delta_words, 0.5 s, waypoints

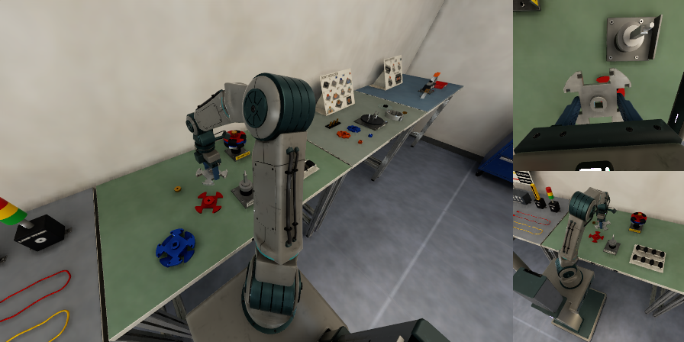R -186 490 515, -1 100 1, 65 1 -76, 66. Base. Camera 634, 0 69 73, 100 0 0

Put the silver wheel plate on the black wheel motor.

R right 139 up 25 away 10 cw 4 tipright 1 close 12 B500500500
